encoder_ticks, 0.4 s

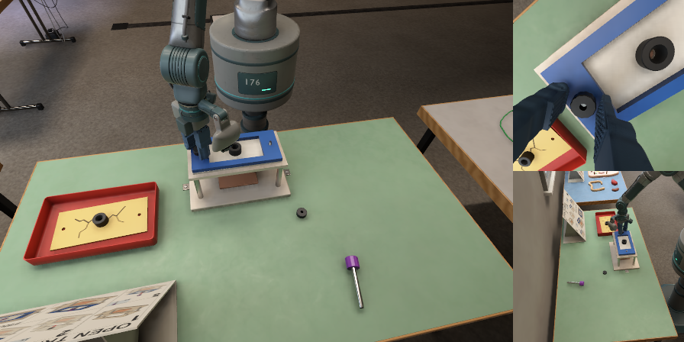R joints 19 42 103 0 34 26, 553 -177 157, 1 0 -100, 71 71 1, 38. Torso joints 251. Base. Camera 1069 -74 695, -64 5 -77, 7 100 1
2262,2524,3225,2052,2435,2344,38,251,0,0,2048

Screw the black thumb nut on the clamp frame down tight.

2263,2508,3261,2052,2419,1707,38,251,0,0,2048
